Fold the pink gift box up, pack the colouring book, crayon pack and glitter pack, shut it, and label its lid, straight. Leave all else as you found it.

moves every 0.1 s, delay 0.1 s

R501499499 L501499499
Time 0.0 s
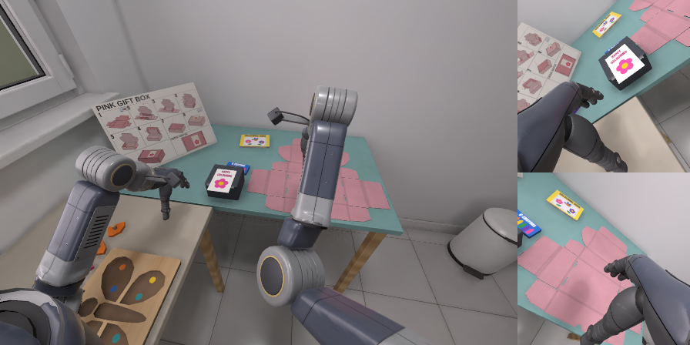C541 R535591362500600500517500599096t515488623i521606624m504606625r487607622l472604602e516594285 L443612344500600500483500401096t515512623i521394624m504394625r487393622l472396602e403613274

R501497499 L501497499
R501492499e500493500 L501492499e500493500
R501485499e500486500 L501485499e501486499
R500479498e500480500 L500479499e500480500
R501475498e500477502 L501474498e499477503
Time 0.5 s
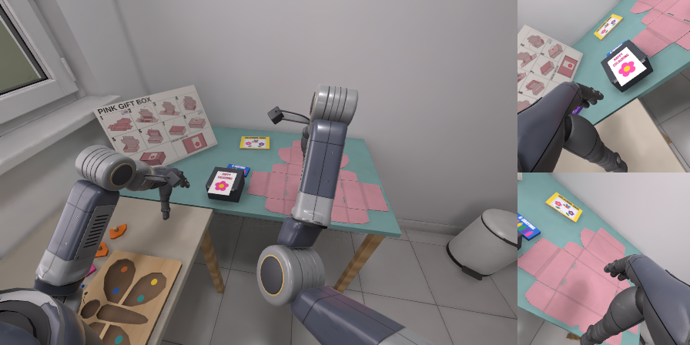C541 R535590362500600500517500599096t515488623i521606624m504606625r487607622l472604602e516594285 L443612344500600500483500401096t515512623i521394624m504394625r487393622l472396602e403614274

R501475499e500476502 L501474499e499477503
R501476499e501477501 L501476499e499477502
R500478499e501479500 L500478499e500479500
R500479499e500480500 L500479499e501480499
R501479498e500479500 L501479499e500479500
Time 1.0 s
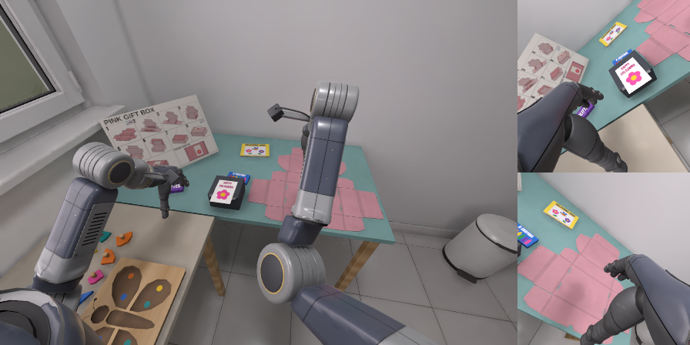C541 R535589362500600500517500599096t515488623i521606624m504606625r487607622l472604602e516593285 L443610344500600500483500401096t515512623i521394624m504394625r487393622l472396602e403613275

R501478498e500479500 L501478499e500479501
R501479499e500479500 L501478499e500479501
R501480499e501480500 L501479499e500480500
R501480499e501480500 L501479499e500480500
R501482499e500481499 L500482498e501482498
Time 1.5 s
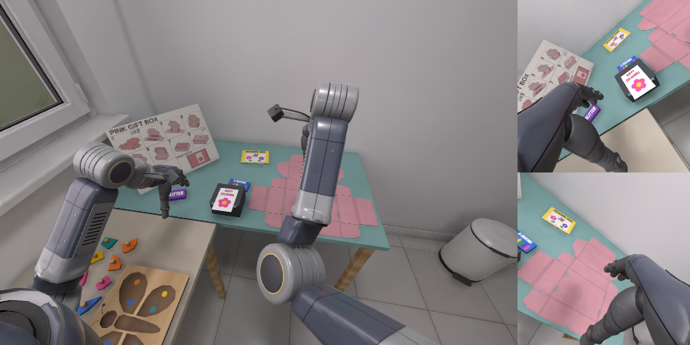C541 R535589362500600500517500599096t515488623i521606624m504606625r487607622l472604602e516594285 L443610344500600500483500401096t515512623i521394624m504394625r487393622l472396602e403613275

R501488499e500486498 L501488498e502486495
R501495498 L501495499
hold
hold
hold
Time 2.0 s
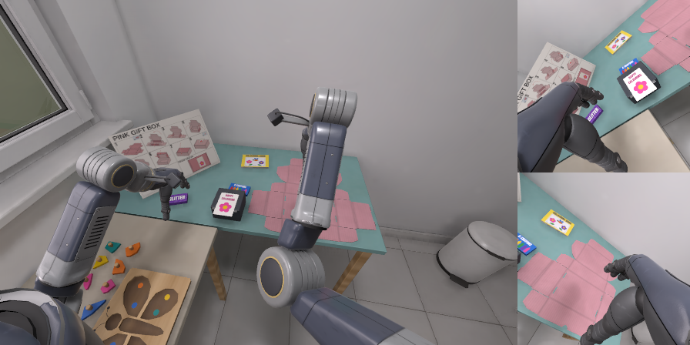C541 R535591362500600500517500599096t515488623i521606624m504606625r487607622l472604602e516594285 L443612344500600500483500401096t515512623i521394624m504394625r487393622l472396602e403614273

hold
B501499500
B506495501
R501499499 B516488503
B527479505
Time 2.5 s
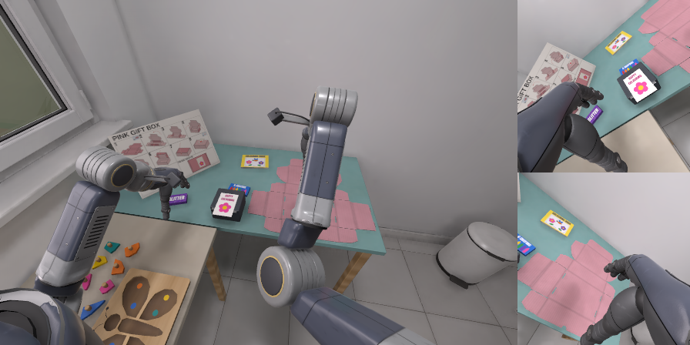C541 R535591362501600500517500599096t515488623i521606624m504606625r487607622l472604602e516594285 L443612345501600500483500401096t515512623i521394624m504394625r487393622l472396602e404614274

B536472506
B542466507
B547463508
B549461509
B548462509
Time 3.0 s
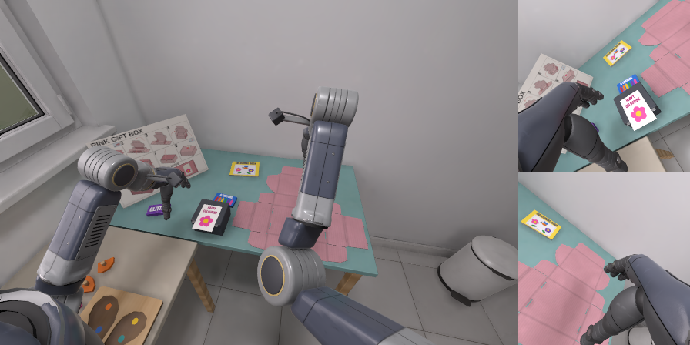C541 R535591362500600500517500599096t515488623i521606624m504606625r487607622l472604602e513594283 L443612344500600500483500401096t515512623i521394624m504394625r487393622l472396602e401613272

B544465509
B539470507
B532475506
B523482504
B512491502
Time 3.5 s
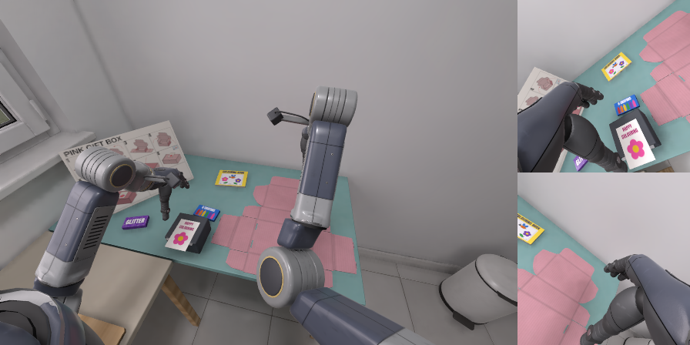C541 R534591361500600500517500599096t515488623i521606624m504606625r487607622l472604602e513594282 L442612344500600499483499401096t515512623i521394624m504394625r487393622l472396602e401613271

hold
hold
hold
hold
hold
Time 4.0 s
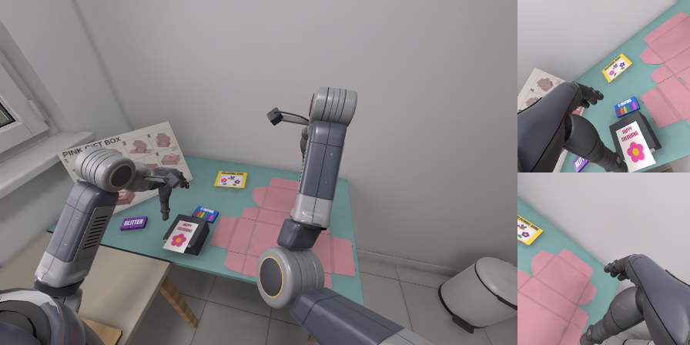C541 R535591362501600500517500599096t515488623i521606624m504606625r487607622l472604602e516594285 L443612344501600500483500401096t515512623i521394624m504394625r487393622l472396602e404614274

hold
hold
hold
R500499498 L500499498
Rt518509502i501507497m500503500r500501500
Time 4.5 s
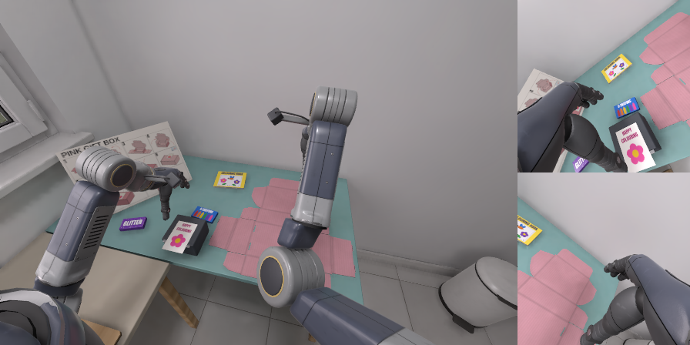C541 R535591362500600500517500599096t515488623i521606624m504606625r487607622l472604602e516594285 L443612344500600500483500401096t515512623i521394624m504394625r487393622l472396602e403613274

Rt548539497i502520490m500516497r499508497l499502499
Rt559569479i504529482m500529491r498521491l496506496
Rt536587459i505530476m500537482r497525486l492512490
Rt497578456m501529481r496526482l491514488
Rt481548471l492513487
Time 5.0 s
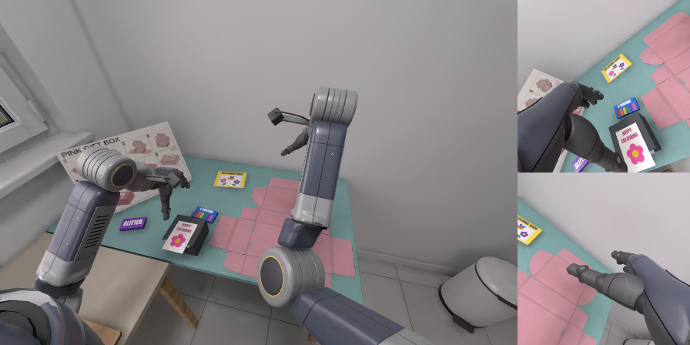C541 R535591362500600500517500599057t580568595i526637605m504643612r485630610l466612597e516594285 L443612344500600500483500401096t515512623i521394624m504394625r487393622l472396602e403613273

Rt481521489m500506493r498510490
Rt488507498
Rt493504499l499502497
R502499499r500501499
R503498501502499499500
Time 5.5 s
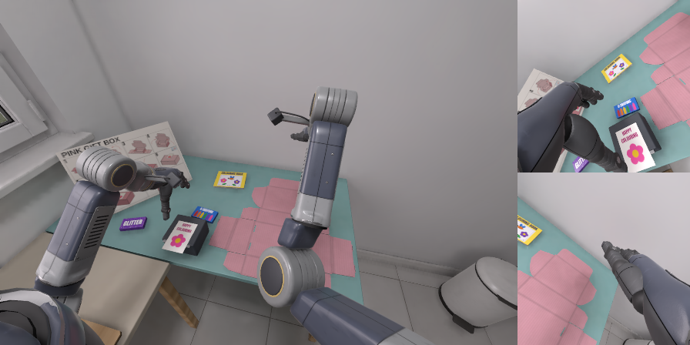C541 R535591362500600500517500599028t556603575i526640601m504653602r482644598l460621588e516594285 L443612344500600500483500401096t515512623i521394624m504394625r487393622l472396602e403613274

R505497505503498498500t501500500e508505503
R508497508505498497500e514508505
R510497510506497496500e517510505
R511497511507495495500t499501500e520512505
R511498513508494494500e524514505
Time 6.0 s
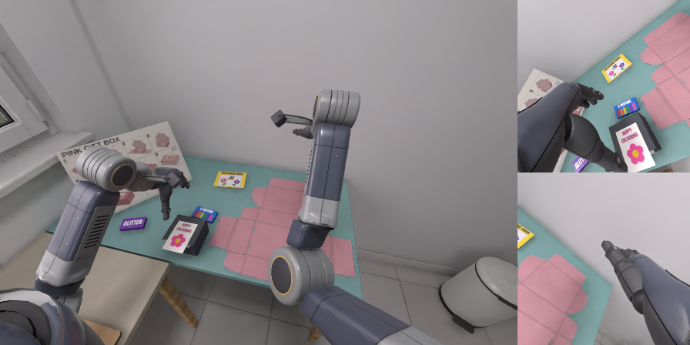C541 R538590367506600508512491599028t557603575i527640601m504653602r482645597l460621588e521597286 L443612344500600500483500401096t515512623i521394624m504394625r487393622l472396602e403613274

R511500514509493493500t500500499i500503496e527516503
R510503514509491492500t500500499e530518502
R508507513508489492500e534519500
R506512512507488493500e537520498
R504517511506487493500t500500501e539520495
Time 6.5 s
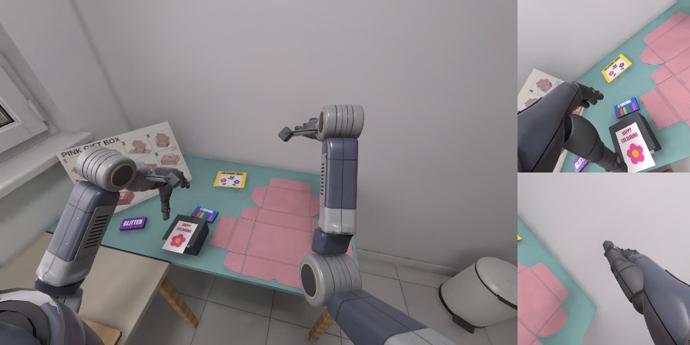C541 R543591376517595525493476597028t556604574i526640601m504653602r482645597l460621588e536606288 L443612344500600500483500401096t515512623i521394624m504394625r487393622l472396602e403614273

R503523508505486493500e540519492
R503528505503485494500e542518489
R505532502501484495500e543515487
R509535499500484496500e543512486
R515535497499485497500e543509485
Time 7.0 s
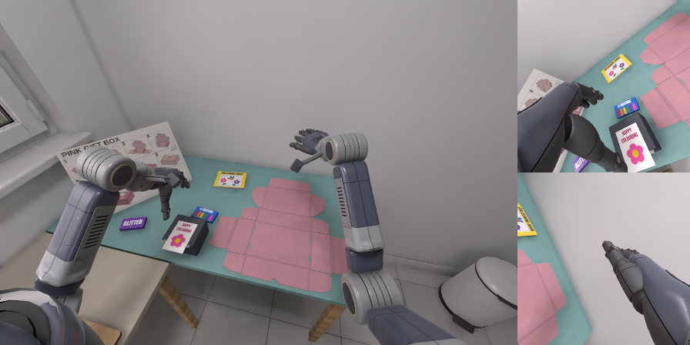C541 R545606380520591535463473589028t556604575i526640601m504653602r482645597l460621588e558615283 L443612344500600500483500401096t515512623i521394624m504394625r487393622l472396602e403614273

R521534495498487497500t501500500e542506484
R526533493498488497500e540503483
R530534491497490498500t499500500e539501481
R532535488497491500500t497501500e537500479
R533535485497493501500e534500477
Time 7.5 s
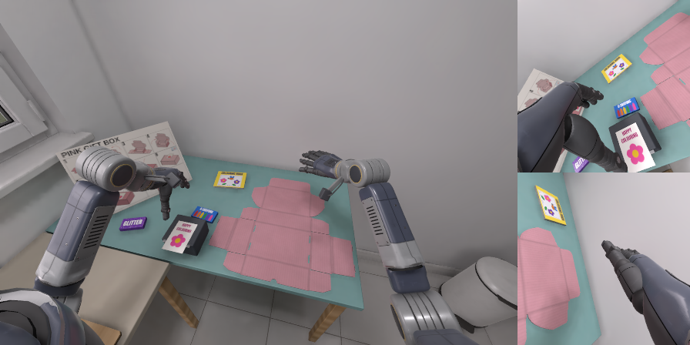C541 R558625377517592536443480580028t557603575i526640601m504653602r482645597l460621588e580619274 L443612344500600500483500401096t515512623i521394624m504394625r487393622l472396602e403613273

R532536481496494502500t499501500e531500475
R531536478496496503500e528499474
R531535477496497504500t501500500e524499473
R529534476497499505500e521499473
R527532475497500506500e518499473
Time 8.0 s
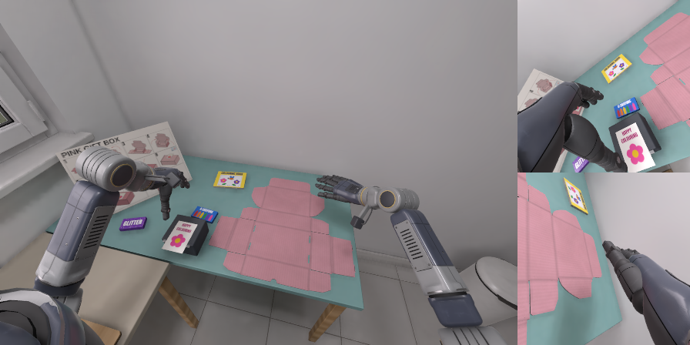C541 R574645366510595531437482575028t556604575i526640601m504653602r482645597l460621588e596619259 L443612344500600500483500401096t515512623i521394624m504394625r487393622l472396602e403613274

R525529475497501506500t502499500e515499475
R523526476498502505500t501500500e512499476
R521524476498503505500e510499478
R518521478498503505500t499501500e508499480
R515518480498503505500t498501500e506499483
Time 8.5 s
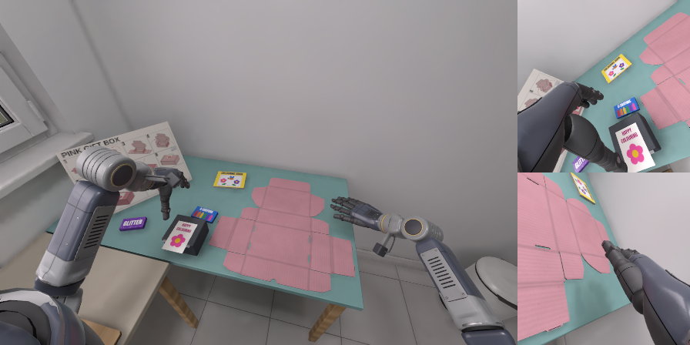C541 R587661353501596527442479578028t557603574i526640601m504653602r482645597l460621588e604619245 L443612344500600500483500401096t515512623i521394624m504394625r487393622l472396602e403613274

R512516483499503504500e504499486
R510513486499502503500t501500500e503499489
R507509489499502502500t499500500e502499492
R505505492e502499495
R502502495t497501500
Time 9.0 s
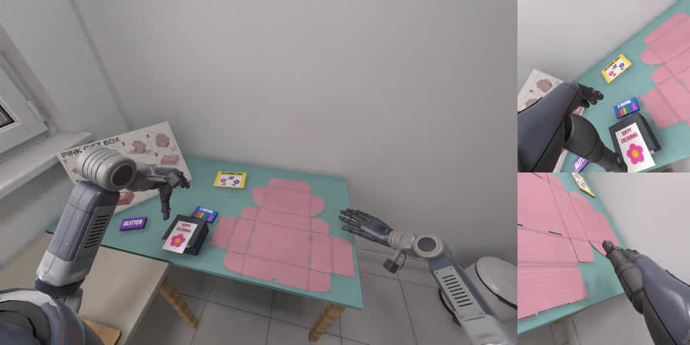C541 R592668346496597525447477581028t556604574i526640601m504653602r482645597l460621588e606619237 L443612344500600500483500401096t515512623i521394624m504394625r487393622l472396602e403614274

R500500498500500500500t501500500
Rt501500500
Rt502499500
hold
hold
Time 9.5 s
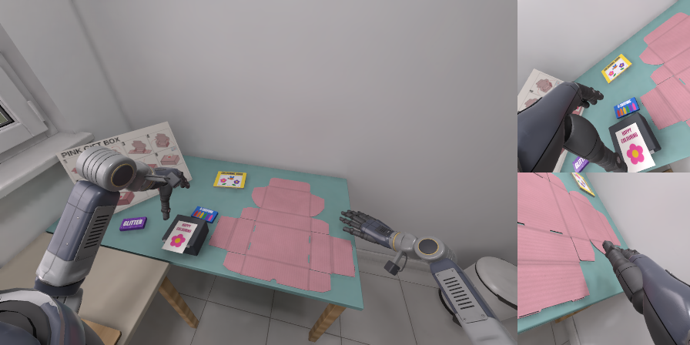C541 R592668345496597525447477581028t556604574i526640601m504653602r482645597l460621588e606619236 L443612344500600500483500401096t515512623i521394624m504394625r487393622l472396602e403613274

Rt499500500
R500499498
hold
hold
hold
L512518509499503500500
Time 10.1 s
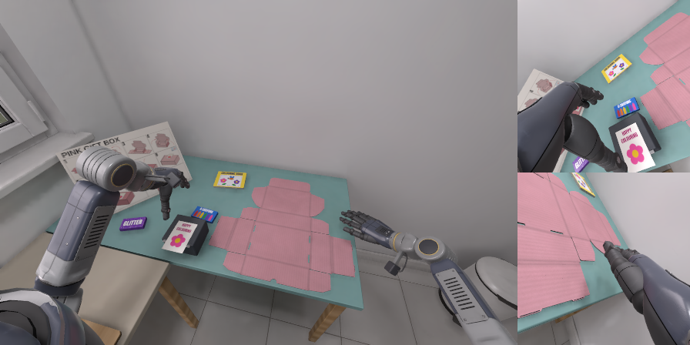C541 R592668345496597525447477581028t555604574i526640601m504653602r482645597l460621588e606619236 L443612344500600500483500401096t515512623i521394624m504394625r487393622l472396602e403613274

L523537518498507501500
L528545522498508501500
L528544522498508501500
L528544521498508501500e513506508
L528544521499508501500e512504510
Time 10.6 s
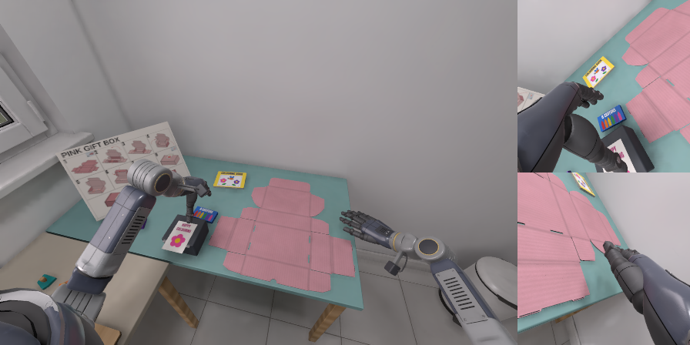C541 R592668345496597525447477581028t555604574i526640601m504653602r482645597l460621587e606619235 L455632354499600495471495404096t515512623i521394624m504394625r487393622l472396602e409618275

L528544521499508501500e513503512
R499501499 L526544521499508501500e515501514
R497510498 L521541519499506500500e514501512
R495520496l500500499 L515538516500504500500e512502509
R494525495500500501500 L508535514
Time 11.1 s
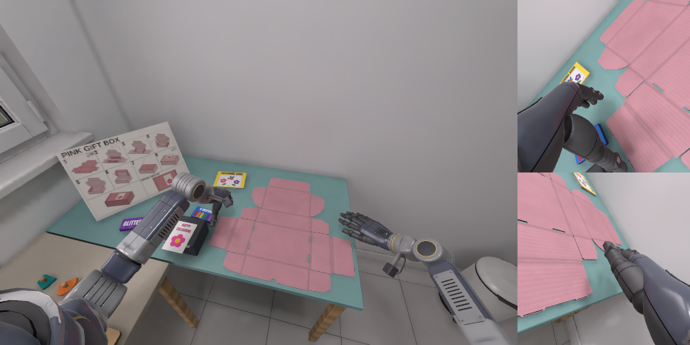C541 R591672344496597525447477581028t555604574i526640601m504653602r482645597l460622587e605619235 L468656365496600492459491409096t515512623i521394624m504394625r487393622l472396602e416620282

R495523495 L503530511
R497514496l500500499 L501518506
R498504498l500503496
hold
Rl499504495
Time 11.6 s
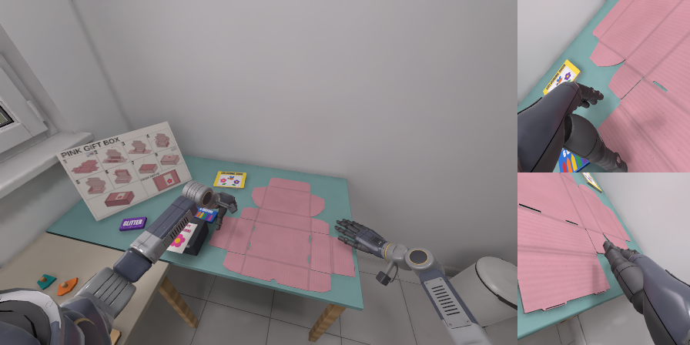C541 R590680343495597525447476581028t555604574i526640601m504653602r482645597l461619590e601623235 L470666369496600492458492410096t515512623i521394624m504394625r487393622l472396602e420621283

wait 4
L499499498
hold
L500499499
hold
R500503500 L500503500
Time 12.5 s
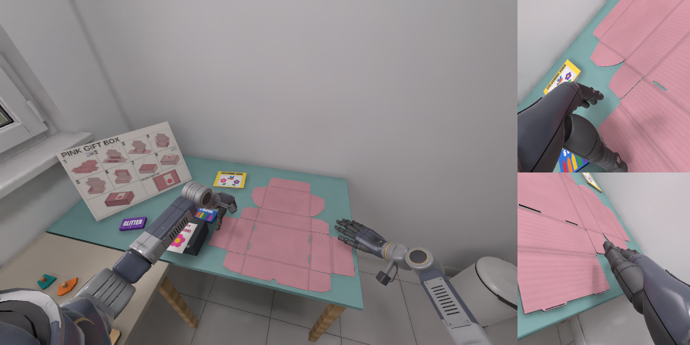C541 R590679343495597525447476581028t555604574i526641601m504653602r482645597l461620588e601623235 L470666369496600493458492410096t515512623i521394624m504394625r487393622l472396602e420621283

R500510500 L500510500499500500500
R499515500 L501515500
R499515499 L501515499
R499513499 L501514498
R499511498i500503496 L500512498
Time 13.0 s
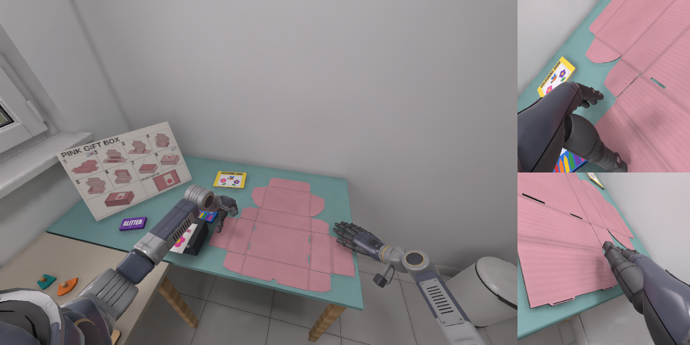C541 R590685343495597525447476581028t555604574i526641601m504653602r482645597l461621588e599624236 L470672369496600492458491410096t515512623i521394624m504394625r487393622l472396602e421622283

R497508497 L501509496
R494504495e500500498 L503504493
R492500494e500500495 L503500491
R492499493i502502497 L504500490
R496500489i502502496 L505500487
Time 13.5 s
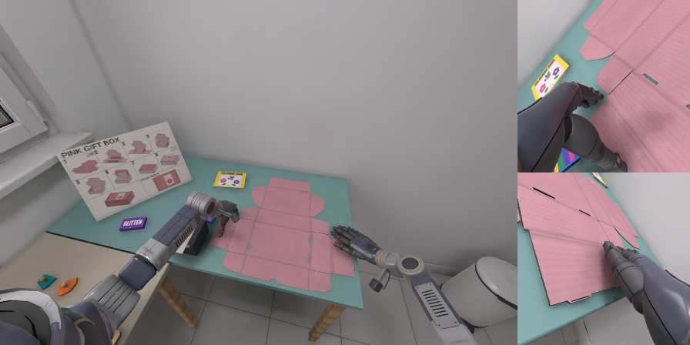C541 R588689342495597525447476581029t555604574i525642600m504653602r482645597l460621588e597625235 L472676367496600492458491410096t515512623i521394624m504393625r487393622l472396602e422624280

R503500482i502503496 L508499482
R508499477i501503496 L509499478500501500500e500507486
R510499475i501502495 L509500476
R510500475 L509500476
R509500476i500501498 L510500477
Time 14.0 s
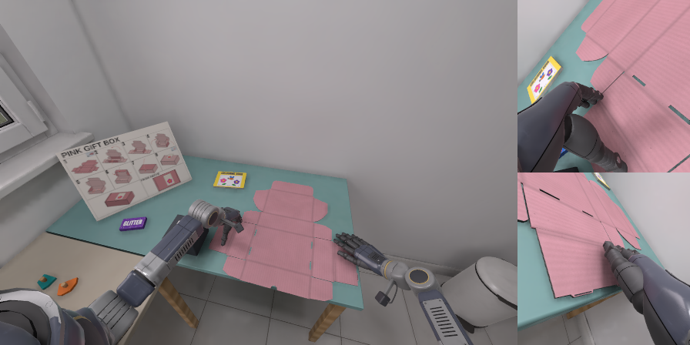C541 R590689332495597526447476581030t555604574i527643597m504653602r482645597l460621588e594628226 L476675358496600492458492410096t515512623i521394624m504393625r487393622l472396602e423628273

R509500476i500500501e495501482 L510500477499501500500
R509499476i499499503e495500482 L510500476m501501500
R510499476i499499502m501499501e494500483 L510501476m501502501
R510500476500501500500m501500501e492501484 L510501477
R507500481m500499501 L507500482
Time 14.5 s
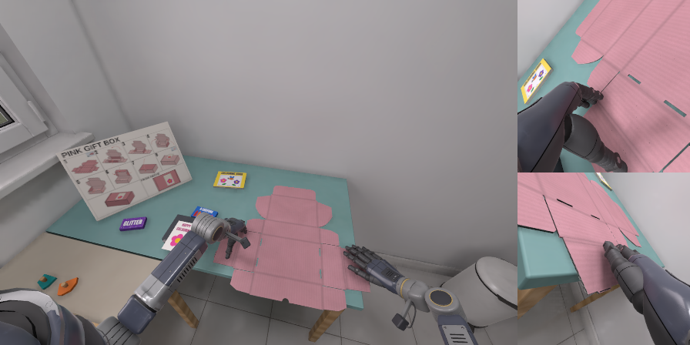C541 R595689320495597526447476581030t555604574i527644597m504653602r482645597l460621588e590629216 L481675346496600492457492410096t515512623i521394624m504393625r487393622l472396602e428633262

R502500491499500500500m500500501 L503500490
R500500498 Lm501502500
hold
Ri501501499m500499500
R500496502 L499498500
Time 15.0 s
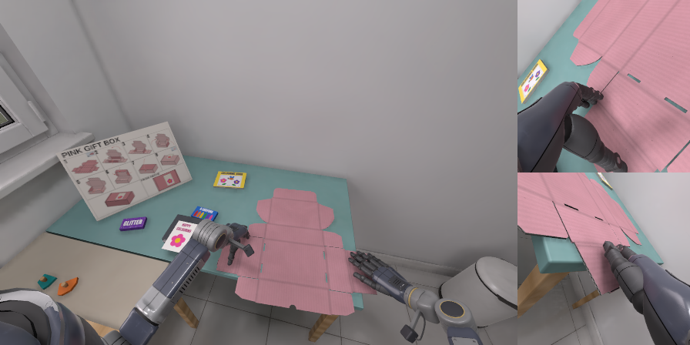C541 R597689315495597525448476582030t555604574i526644597m504654601r482645597l460621588e588629213 L483675341496600492457491410096t515512623i521394624m504394625r487393622l472396602e430635258

R502491508500499500500i500499500 L499492503
R504491514500498499500i500500499 L497490507500498500500
R505495519500497499500i500499500m500504495 L494494509500496500500m499499500
R505498522500496500500m500504495 L491498511500495500500
R505499522500496500500 L491500511500495500500
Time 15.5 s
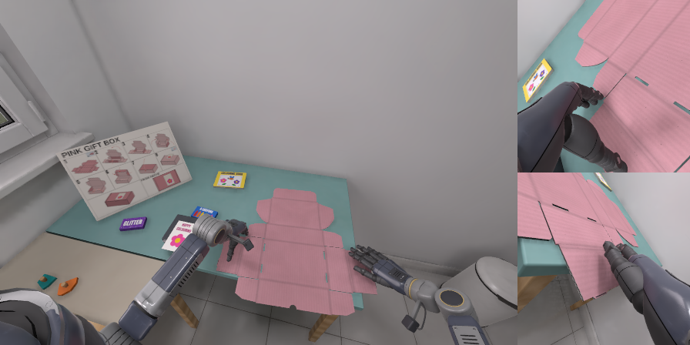C541 R598686321495597525445477580029t555604574i527644596m504651605r482645597l460621587e593627218 L482672344496600492460491409096t515512623i521394624m505395625r487393622l472396602e429633262

R504500520501497500500m500502498 L493503508500496500500
R503502517501497500500 L496506504
R501505511m500502497l500500499 L498508500500499500500
R499510504m500502497 L500508498
R497510498m500500499 L501507496
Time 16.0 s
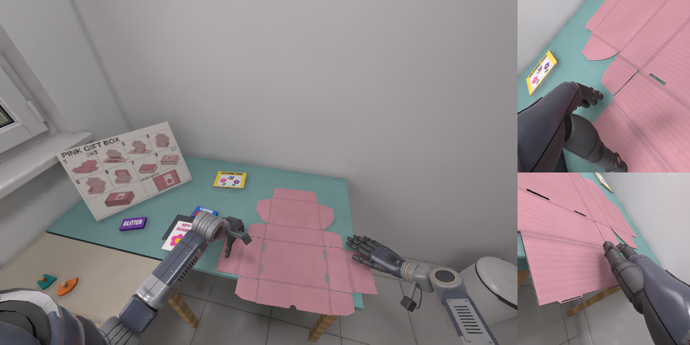C541 R600687331493597524441476577030t555604574i527643596m504654602r482645597l460621588e599624229 L479675347497600491465490407096t515512623i521394624m504394625r487393622l472396602e428633263

R495505495m500499501l499503496 L502505493
R493501493i500501500e499501493 L504504490e502502494
R492500493e499501492 L506503489499500500500m502501501e502502495
R494500491i500499502m501498502 L505503491499501500500m502503501
R497500486499501500500i501500500 L504503493498503500500m502504501
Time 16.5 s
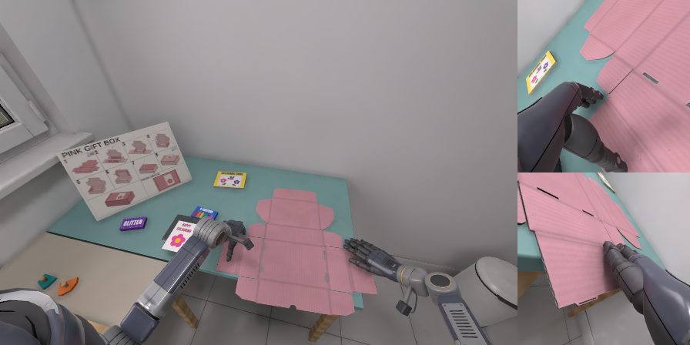C541 R598690329493597525441476577031t555604574i526645595m504655600r482645597l460620588e598626228 L481676345497600493466493406096t515512623i521394624m503391624r487393622l472396602e430634260

R499500482499503499500m501498503 L504503494498504500500m502505501
R500500482500504499500l500502497 L503503494498504500500m503505502
R500500482500504500500m501497504 L503503494498505500500
R500500482499503500500i501499501m501499502 L504503495498505500500m503505502
R500500487499502500500i500499501 Lm502505501
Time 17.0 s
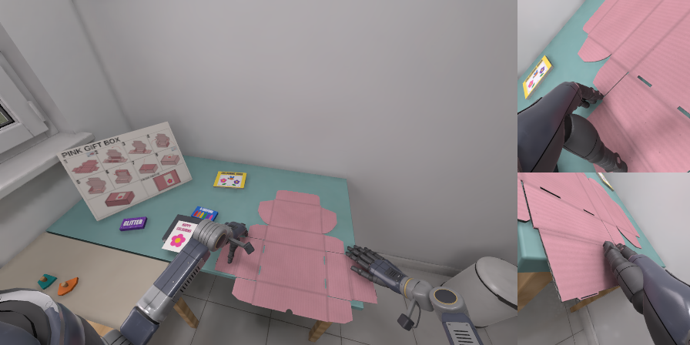C541 R597690320495596526445476580031t555604574i527645595m504655601r482645597l461620588e591629219 L483676343497600494460493408096t515512623i521394624m504392625r487393622l472396602e430635259

R500500494m501498502 L502503496498502501500m502505501
Ri500498502m501497503
R500501499i500497503m501497503
Rm501498501 Lm501504501
R500498499 L499498498
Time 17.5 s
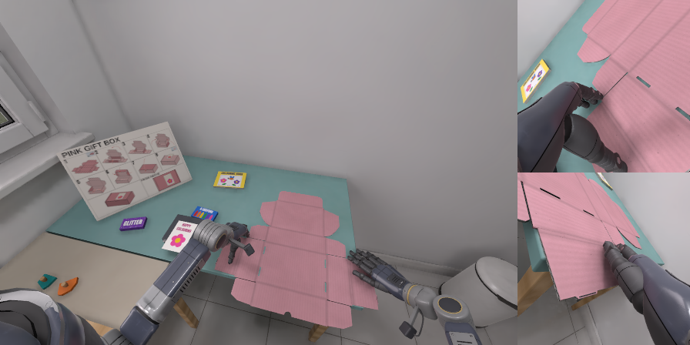C541 R597690317495596526447475581030t555604574i527644596m504653602r482645597l461620588e588630216 L483676343497600494458493409096t515512623i521394624m505394625r487393622l472396602e430635259

R501493500 L497489500m500503501
R501489502 L504483495499501500500m499501500
R501487503i500501499m500500498 L520485482501502499500m499497499
R502488504500499500500m499503496e512494503 L535490470503503498500m499497499
R504490506500497501500 L544493463504503498500e527509472
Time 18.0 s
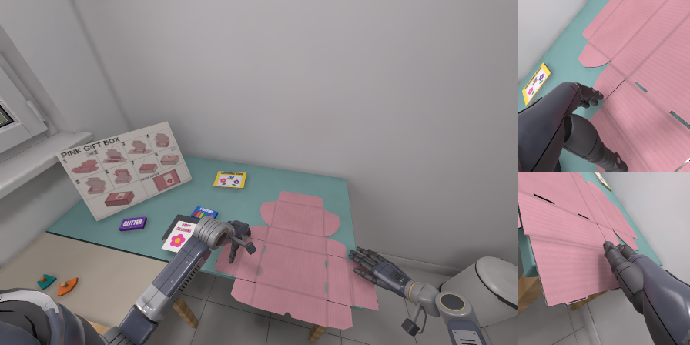C541 R598686318495597525447476581027t555604574i527642598m505649607r482645597l461620588e590629215 L487671339497600493456493410096t515512623i521394624m505396626r487393622l472396602e431635258

R506493509500496501500 L548494460504504498500e524507473
R508496513499494502500 L549494460505504497500m500499500e507502488
R509497515499492503500m500504496 L547495462505504497500e499500499
R509497517499492503500 L544498465504504498500e505501500
R509497516500493503500 L542502469504503497500e513502496
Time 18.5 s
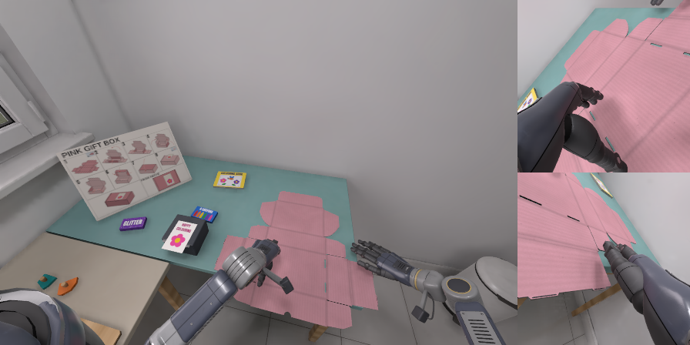C541 R601683324489597523440475576028t555604574i527643597m504650606r482645597l461621588e600624224 L512668320501600502451502413096t515512623i521394624m504394625r487393622l472396602e438637249

R510497516500493503500m500503497 L537506474504503497500
R510498515499492502500m500503497 L534508479503503497500
R509498516499492502500m500503496 L532509481503502497500
R506500515500494502500 L523511485506501496500
R500504512501496502500m500501498 L509511491510501494500
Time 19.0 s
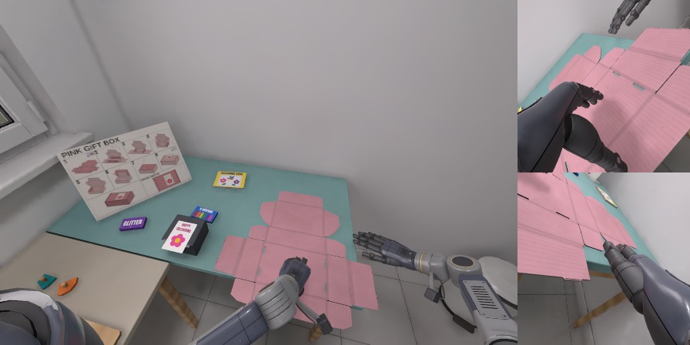C541 R606682333481596519431473567030t555604574i527643597m504654602r482645597l461621588e607616242 L533671307506599509446511416096t515512623i521394624m504394625r487393622l472396602e447638245

R496508510501497501500 L499511496512500492500
R495510510501498500500 L496512497512500491500
R490508512500499500500m500501498 L497509496509500493500
R479504515500499500500m500501498 L498505497
R470501518m500502497 L499502499501500499500
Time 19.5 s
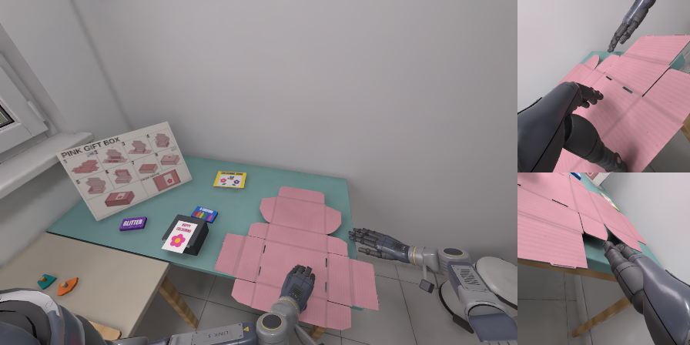C541 R604686339477596519428471563029t555604574i527643597m504652604r482645597l461621588e605614255 L536676304518594528449533421096t515512623i521394624m504394625r487393622l472396602e434636258

R467500519
R467499519m500503496e493502508
R466499518e493501508
R466499518e490501510
R466499517e489502511
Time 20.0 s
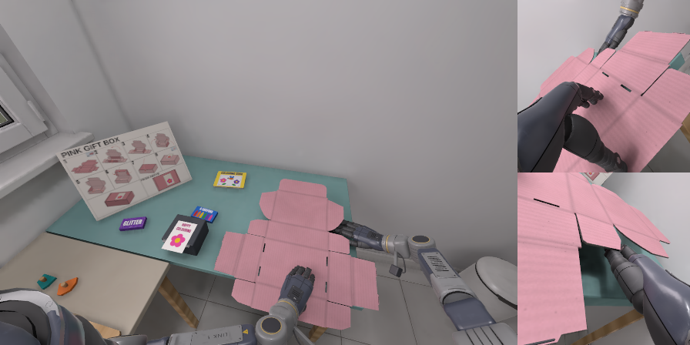C541 R588687350478596519428471563028t555604574i527643597m504651606r482645597l461621588e600615259 L535677304519594528449534421096t515512623i521394624m504394625r487393622l472396602e433635259

R474499513t500501500e492501509 L500500501496500503500
R487499506e496500504 L502500504487500509500
Re498499501 L503500505482500512500
Rt501500500 L502503503481500513500e571502435
Ri500501499 L501506501481500513500
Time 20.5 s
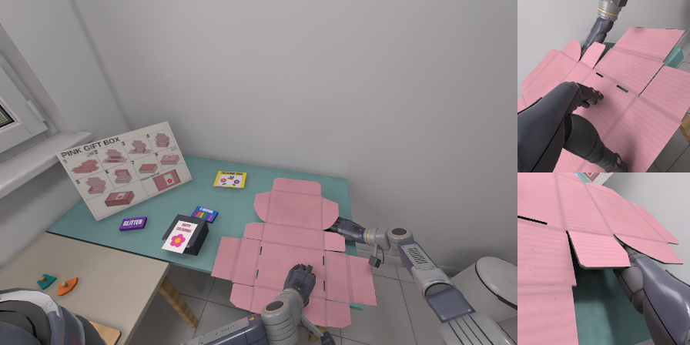C541 R577687356478596519428471563028t555604574i527643597m504651606r482645597l461621588e597616263 L536676305509599513446516417096t515513623i521394624m504395625r487393622l472396602e445638247

L501506502484501510500
Rt502500499 Lm501501502
Lm502501503
Lm503500503
Rt500501498 L498508497496500502500
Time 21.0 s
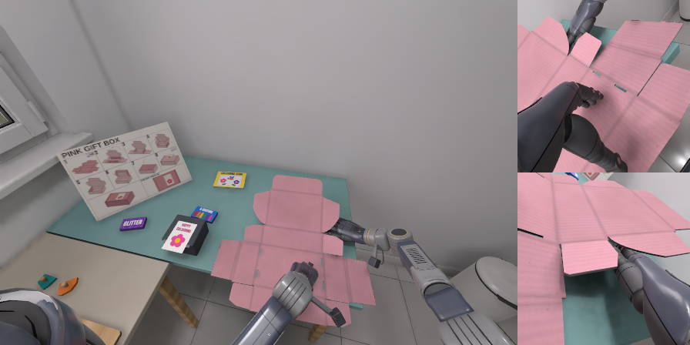C541 R577687356478596519428471563029t556603575i527643597m504651606r482645597l461621587e597616263 L537676306498600496446495416096t515513623i521394624m502394624r487393622l472396602e468636233

Rt501500498 Lm503499502
Rt501501498
Rl500500499 Lm504499502
Rt501500499
Rt502500499 Lm504498501
